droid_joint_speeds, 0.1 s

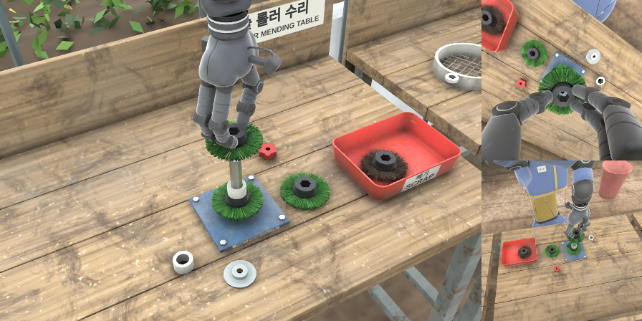R joints 130 23 -120 100 -71 33 60, 766 -91 216, 1 0 -100, -22 98 0, 32, tips 0 -27 177, 15 28 178, -15 27 178. Torso joints 540. Base. Camera 245 347 746, 56 -49 -67, -68 -73 -4

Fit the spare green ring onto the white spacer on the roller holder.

[-0.07, 0.01, 0.00, 0.03, 0.03, -0.08, 0.03, 0.89, 0.000, 0.000, 0.000, 0.000, 0.000, 0.000, 0.000, 0.000, 0.000, 0.000, 0.000, 0.000, 0.00]
